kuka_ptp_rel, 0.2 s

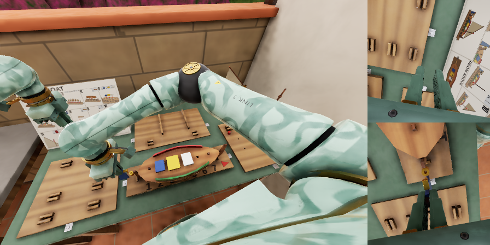R joints 97 -9 -106 84 118 -89 39, 377 116 123, 0 0 -100, -99 16 0, 5. L joints 91 31 -81 64 121 -115 -29, 601 253 200, 0 0 -100, 99 -16 0, 16. Torso joints 346. Base. Head -24 49. Camera 135 -32 568, 60 -27 -75, -41 -91 0

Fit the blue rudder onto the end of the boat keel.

R: PTP_REL {A1 0.02, A2 0.26, A3 -0.06, A4 0.44, A5 -0.13, A6 0.10, A7 0.15}
R: GRIP(0.0)
